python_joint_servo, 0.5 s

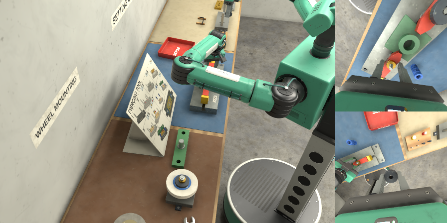R joints 108 37 -86 87 -76 106 -146, 620 -202 1198, 0 0 -100, 33 -94 0, 36. L joints 96 23 -99 104 -92 76 46, 556 13 979, 11 -8 -99, 58 81 0, 40. Torso joints 639. Base. Camera -211 1231 2056, 47 -53 -71, -75 -67 0
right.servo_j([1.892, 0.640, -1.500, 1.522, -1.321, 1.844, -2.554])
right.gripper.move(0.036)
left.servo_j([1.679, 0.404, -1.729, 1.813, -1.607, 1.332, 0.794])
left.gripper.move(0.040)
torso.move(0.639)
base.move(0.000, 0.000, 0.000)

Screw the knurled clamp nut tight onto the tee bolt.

right.servo_j([1.850, 0.602, -1.496, 1.578, -1.335, 1.802, -2.572])
right.gripper.move(0.000)
left.servo_j([1.745, 0.432, -1.675, 1.833, -1.527, 1.400, 0.777])
